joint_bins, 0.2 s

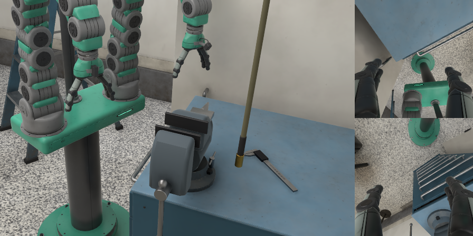R joints 6 1 2 21 -4 32 -87, 455 -279 270, 0 0 -100, 17 99 0, 126, tips 0 -75 146, 12 74 147, -12 74 147. L joints -6 4 -2 18 4 33 87, 513 144 269, 0 0 -100, -17 -99 0, 126, tips 0 75 145, 12 -74 147, -12 -74 147. Camera 1395 -989 917, -54 66 -52, 75 66 6

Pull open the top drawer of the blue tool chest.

128 128 128 128 128 128 129 255 128 128 128 128 128 128 128 128 128 128 128 128 128 128 128 128 255 128 128 128 128 128 128 128 128 128
